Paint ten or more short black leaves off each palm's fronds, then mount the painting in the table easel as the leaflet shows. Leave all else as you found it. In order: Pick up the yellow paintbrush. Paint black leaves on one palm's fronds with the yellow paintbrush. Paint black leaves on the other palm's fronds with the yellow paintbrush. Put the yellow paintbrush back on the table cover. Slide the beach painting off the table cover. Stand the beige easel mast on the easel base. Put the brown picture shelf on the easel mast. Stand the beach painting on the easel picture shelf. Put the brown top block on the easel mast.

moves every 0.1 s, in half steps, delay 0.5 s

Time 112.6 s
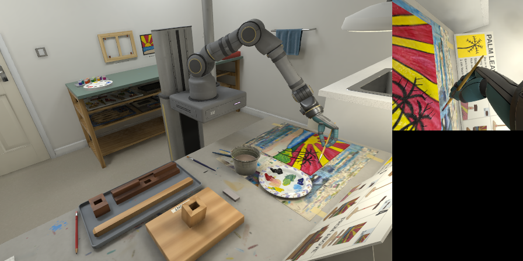C526 R616618431478588459588500452000t513535605i517544605m503546606e555516481

R513508491479480530500
R513512491478478531500
R513514491476478531500
R513518491479478530500
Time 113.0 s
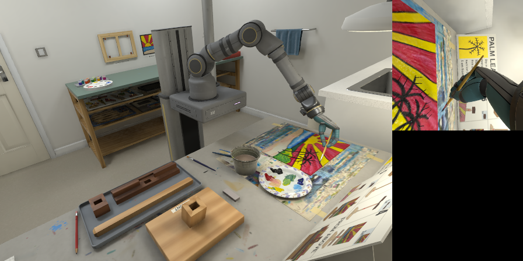C526 R617619430473584453590505458000t513535605i517544605m503546606e556518481

R512522490479478530500
R512524490479478530500
R512526490478476531500
R512526490479476530500
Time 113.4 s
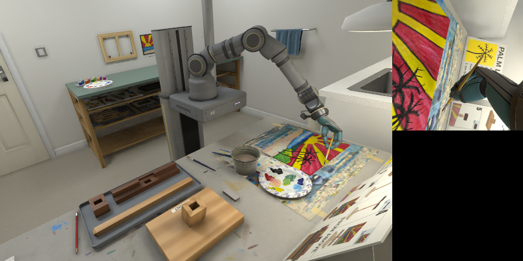C526 R619620428466571438593518468000t513535605i517544605m503546606e560524483

R509526491479478530500
R508526493481480524500
R506528492483484521500
R504532496489490513500
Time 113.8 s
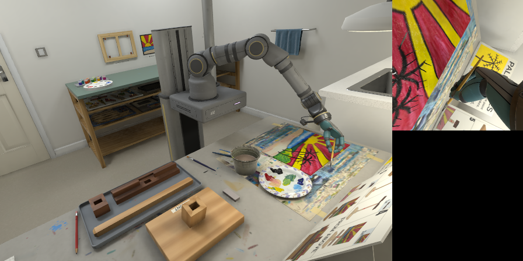C526 R622624426463555425592532478000t513535605i517544605m503546606e563532484

R499534502
R490526511499504502500
R484512519500508500500
R480502526500510500500
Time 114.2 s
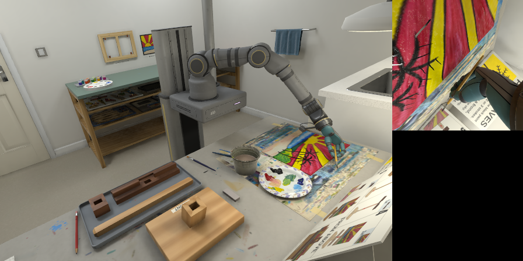C526 R623628425465539415588545485000t513535605i517544605m503546606e565541486

R475500532500510500500
R468500542500512500500
R464500551500514500500
R459500556502516501500
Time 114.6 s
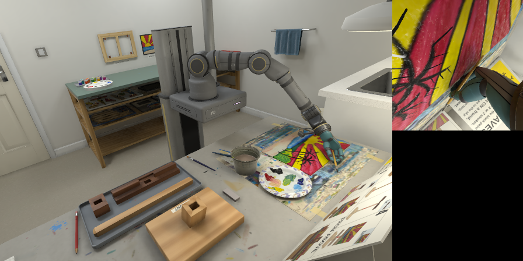C526 R623633426464536414587547483000t513535605i517544605m503546606e566545487

R458500558502516501500
R458500558502516501500
R458500558500516500500
R458500558500516500500
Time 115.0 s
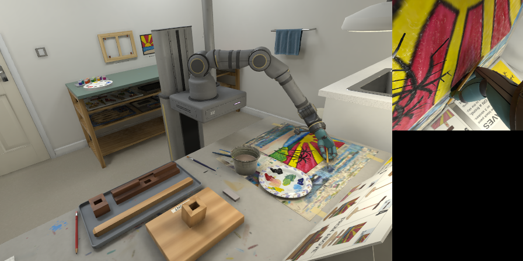C526 R617633433458536416585547477000t513535605i517544605m503546606e567542490

R459500556500514500500
R465500549500512500500
R471500537500510500500
R482500522
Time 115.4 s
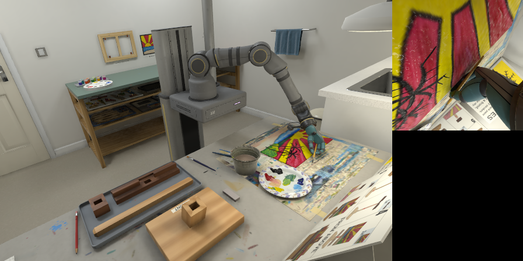C526 R610633444450536421583547469000t513535605i517544605m503546606e567538494

hold
hold
hold
hold
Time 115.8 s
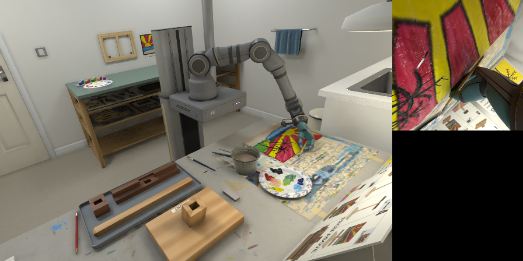C526 R604633453445536425580546463000t513535605i517544605m503546606e568535497

R493500510500502500500
R485500522
R475500537500504500500
R468500547502506501500
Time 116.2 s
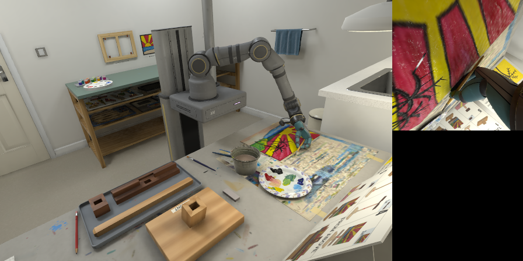C526 R603633454444536426580547462000t513535605i517544605m503546606e568535497

R465500554502506501500
R463500557500506500500
R463500557500506500500
R464500556500508500500t498507498i500497499
R464500556500508500500
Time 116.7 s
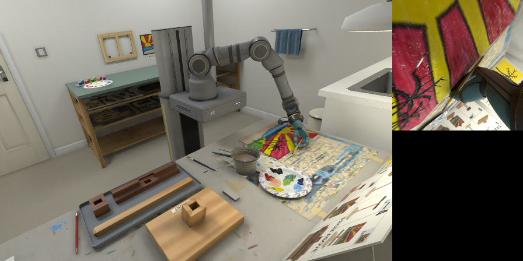C526 R600633458443536426579546461000t513535605i517544605m503546606e568533499

R464500556500508500500
R463498557500506500500
R463500557502506501500
R464500556500506500500
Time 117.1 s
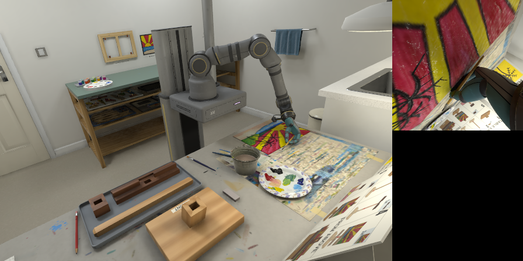C526 R594633468440536429578546458000t513535605i517544605m503546606e568531503

R465500554499508502500
R471498546
R476498535502504501500
R486500520502502501500
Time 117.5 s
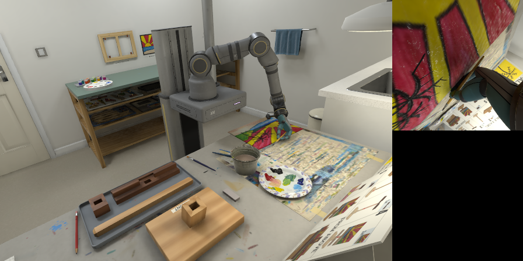C526 R587633479437536431576546455000t513535605i517544605m503546606e568530507

hold
hold
hold
hold
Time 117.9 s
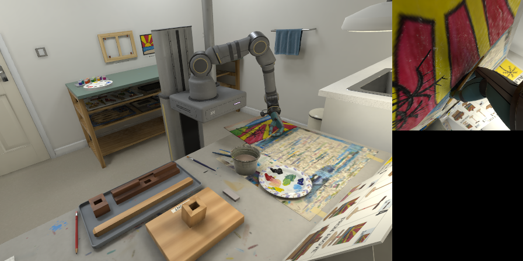C526 R582633488434536433574547452000t513535605i517544605m503546606e568530510

R504490493
R511482487
R529480481500502500500
R546486478500504500500
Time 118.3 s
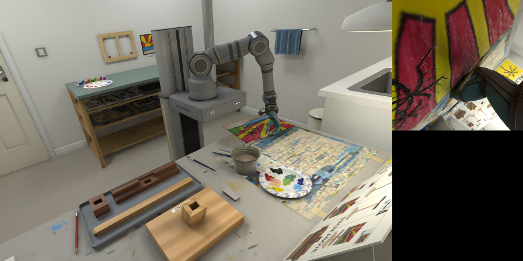C526 R580633490434536434574547451000t513535605i517544605m503546606e568530510

R558492477500506500500
R560496478
R551502483500504500500
R540508486
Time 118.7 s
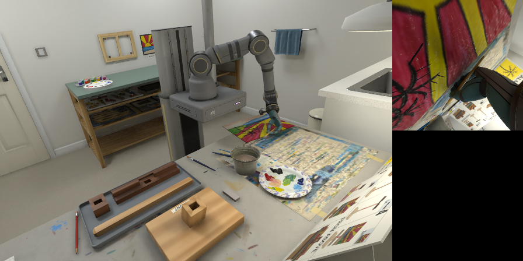C526 R582631489434536434574547451000t513535605i517544605m503546606e568529509

R524514492
R512516495t499505498i500498499m500496498
R504512497499500497500t500502500i500499500m500499500
Rt500499500i500501500m500501500
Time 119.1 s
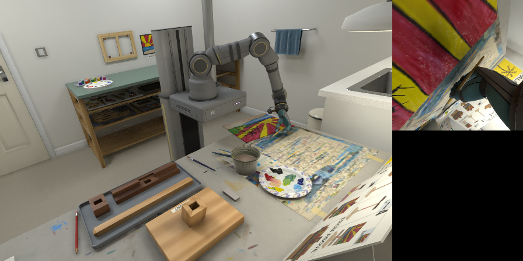C526 R593630485431536437572547449000t513535605i517544605m503546606e568532508

Rt500499500m500502500
Rt500498500i500502500
Rt500497500i500503500m500502500
Rt500492499i500508500m500505499
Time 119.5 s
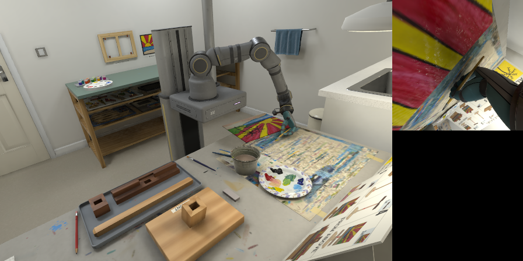C526 R596633484431536437571547448000t513535605i517544605m503546606e569536508

Rt499488499i500516500m500510499
Rt499490499i500519500m500508499
Ri501520501
Ri501519502
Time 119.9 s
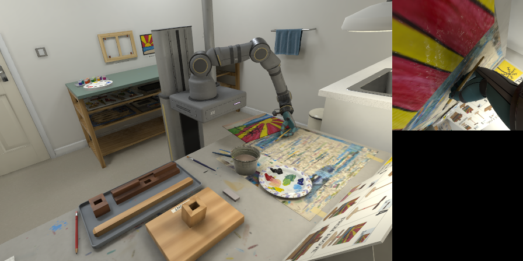C526 R596633484431536437572546448002t513533605i517545604m503548606e569537508

Ri501518502
Ri502518502
Ri502518502
hold
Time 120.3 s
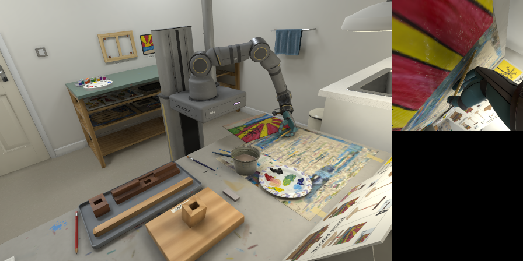C526 R596632484431536437572546448020t512522604i516553603m503557605e569536508

R500504496i503518501
R500502496i503517501
hold
R499502497i504515501
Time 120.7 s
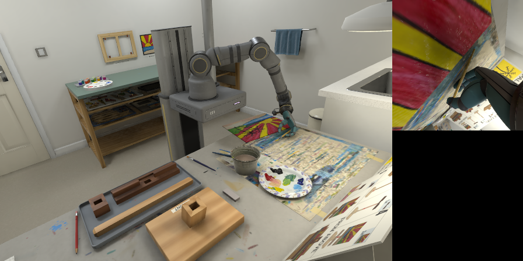C526 R596632484432536437572546448024t512521604i516557604m503557605e569536508

R499502497i504514501
Ri505514501
R499502497i505513501
Ri505512501
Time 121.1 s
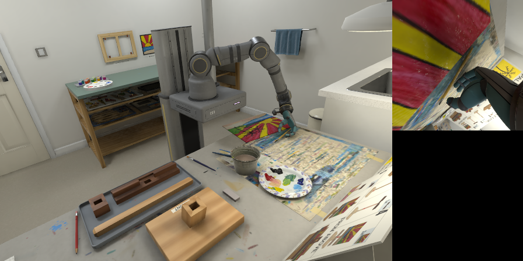C526 R596632484432536437572546448025t512521604i516561605m503557605e569535508

hold
R501504498i504511500
Ri504510500
Ri503510500
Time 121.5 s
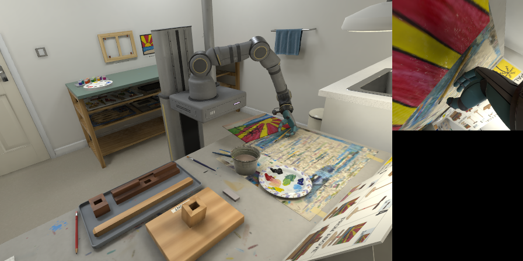C526 R596631484431536437572546448026t512521604i518562606m503557605e569535508

Ri503509501
R499502497
R503492495i502508501e498490504
R505480489503500499500t500496500i502513500m500504500
R503464484505504494500t500491500i502518498m500509500
R497454479506508487500i499507498
R489452477509512478500i497495499
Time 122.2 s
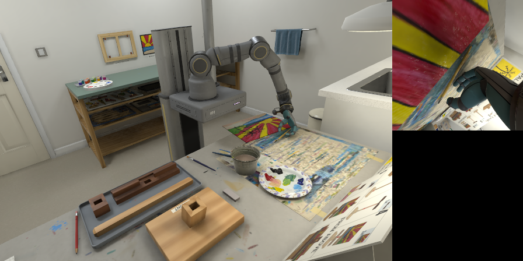C526 R596631484431536437572546448026t512521604i519562606m503557605e569535508

R483456476510514471500i497490500
R478460476512516466500
R476462477513518464500
R476462477513518464500i500498500
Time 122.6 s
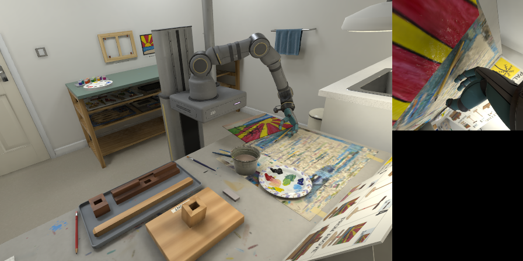C526 R597626482431540439572545447044t512515604i521577605m503564605e568529506

R476462477512518466500
R474462476514518467500
R474462476515518465500
R474462476513518464500
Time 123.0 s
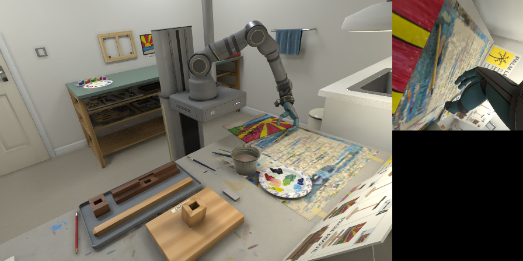C526 R594619478436557449575534443042t512512604i518568605m503566605e562516501

R474462476513518464500
R474462476512518466500
R474464476512518466500
R474464476512518466500
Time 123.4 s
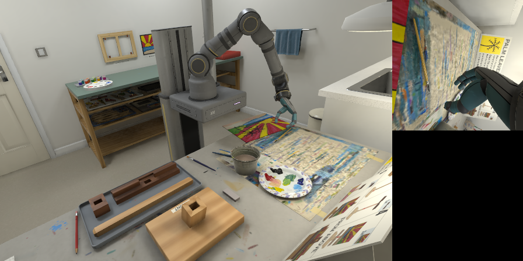C526 R589613475445574461575522437042t512512604i518567605m503566605e554504498

R474464476512518466500
R475466479513516469500
R478470480512514470500
R483478485509510478500
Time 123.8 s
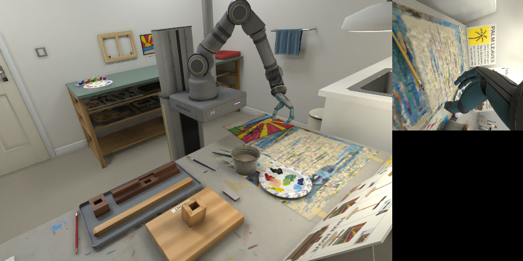C526 R585607471459587473571511431042t512512604i518567605m503566605e543494497

R487484489505508485500
R493492492502504492500
R497496496502502496500
hold
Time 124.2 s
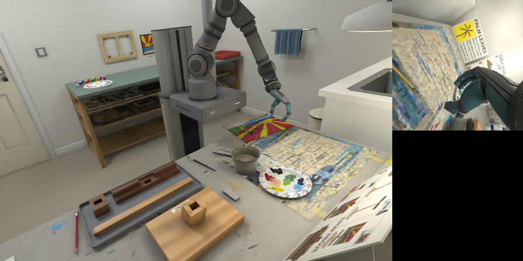C526 R582601468476596483565503424042t512512604i518567605m503566605e533488498

hold
hold
hold
hold
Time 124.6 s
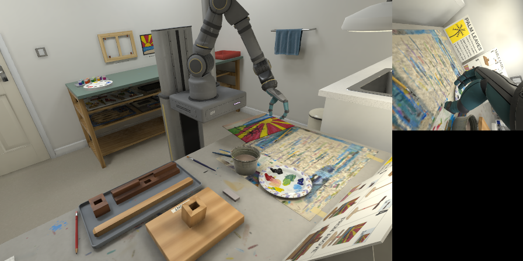C526 R580599466482597486563500422042t512512604i518567605m503566605e529486499

R499500497
R498500495498500499500
R499500488496498498500
R499498479495496497500
R499498470495494497500
R496498462493492496500
R495498455491490496500
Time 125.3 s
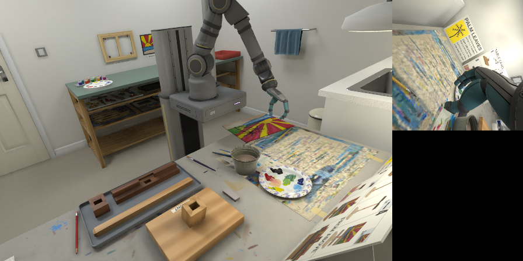C526 R580599466482597486563500422042t512512604i518567605m503566605e529486499

R493498452489488495500
R491500451492488494500
R487502449492486494500
R484502447494484495500
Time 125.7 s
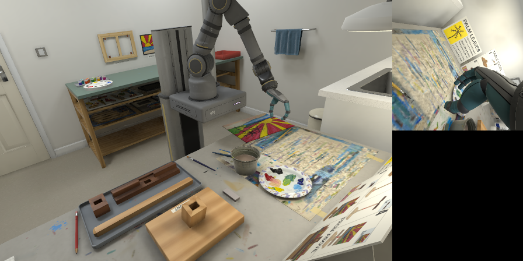C526 R580599462485597482565496424042t512512604i518567605m503566605e529486498

R477502442494484495500
R470502438495486493500e489504472
R461502434495488491500e487504471
R452502430496492489500e482504469
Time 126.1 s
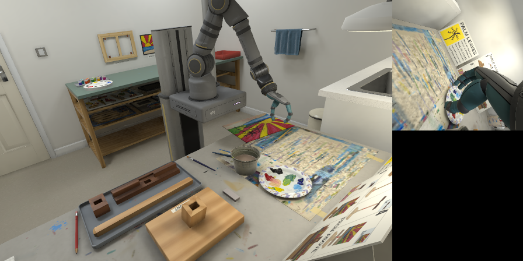C526 R579599453489596476570490430042t512512604i518567605m503566605e529486495

R441500426499496488500e475504465
R429498423502500487500e469504463
R416498425505502485500e462504464
R407498432508504484500e458504464
